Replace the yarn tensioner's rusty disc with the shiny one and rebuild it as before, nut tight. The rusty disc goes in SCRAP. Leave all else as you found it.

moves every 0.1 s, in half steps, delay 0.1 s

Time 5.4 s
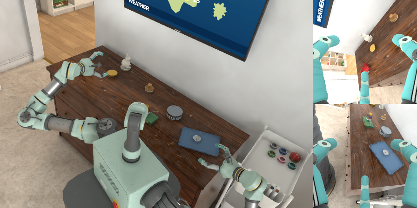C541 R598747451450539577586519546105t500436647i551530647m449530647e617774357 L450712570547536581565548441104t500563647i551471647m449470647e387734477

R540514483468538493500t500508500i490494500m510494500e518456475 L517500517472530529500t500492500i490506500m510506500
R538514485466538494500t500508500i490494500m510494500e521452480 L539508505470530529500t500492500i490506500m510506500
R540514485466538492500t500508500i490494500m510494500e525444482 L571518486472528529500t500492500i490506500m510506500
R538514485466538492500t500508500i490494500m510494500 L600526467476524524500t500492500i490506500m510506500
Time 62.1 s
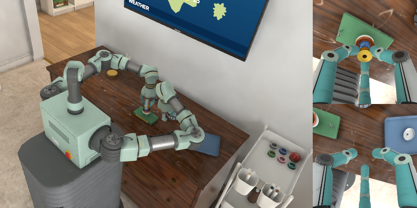C541 R551763536520594526565507424034t500475647i521512646m479512646e572727462 L523780573500600500591500542023t500519647i517490646m483490647e453713583

L498498498500350500500
L498498498500350500500
L498498498500350500500
L498496498500350500500
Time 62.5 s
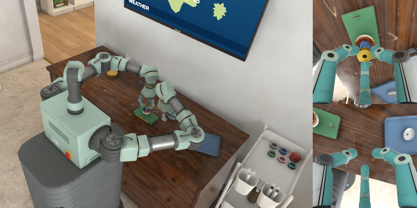C541 R551763536520594526565507424034t500475647i521512646m479512646e572727462 L523780573500600500529500596023t500519647i517490646m483490647e453717584

L498498498500350500500
L498496498500350500500
L498496498500350500500
L498496498500350500500
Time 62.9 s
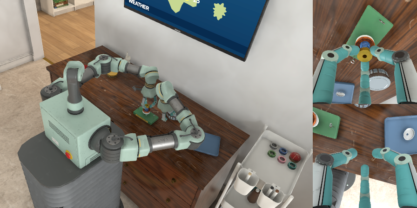C541 R551763536520594526565507424034t500475647i521512646m479512646e572727462 L523780573500600500449500586023t500519647i517490646m483490647e453721584

L497498496500350500500
L498498498500356500500
L498498498500396500500
L498496498500442500500
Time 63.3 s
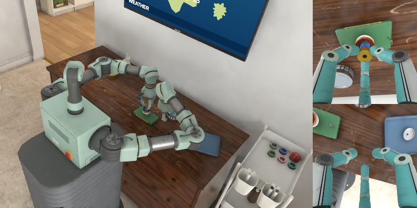C541 R551763536520594526565507424034t500475647i521512646m479512646e572727462 L523780573500600500402500521023t500519647i517490646m482490647e453725584

hold
Lt500490496i489506494m512507494
hold
hold
